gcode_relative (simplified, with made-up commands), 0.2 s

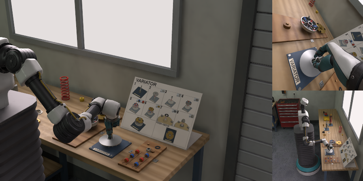R 373 -368 78, 2 1 -100, 85 52 2, 15, tips 15 29 124, 23 58 125, 6 61 125, -10 43 56, -22 41 51. Base. Camera -1043 -1230 1028, 82 41 -40, 45 -89 0

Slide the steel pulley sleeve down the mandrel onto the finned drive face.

G91 G1 X-0.1 Y-0.2 Z-0.7 A0.1 B0.0 C0.5 S1.7
M100 (thumb) -0.8 -13.1 4.0
M100 (index) 1.3 4.8 2.6
M100 (middle) 0.2 6.8 3.3
